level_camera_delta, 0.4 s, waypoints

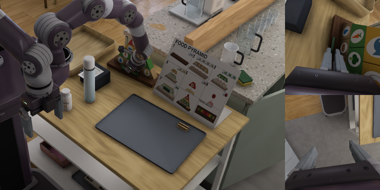R -219 852 820, 0 100 0, 67 0 74, 94. L 24 1232 1578, -26 83 49, 54 -29 79, 12. Base. Camera 1284, 5 66 75, 100 -7 0

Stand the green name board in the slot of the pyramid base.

R500500500500500500500 L503501504507500495500 B500500499
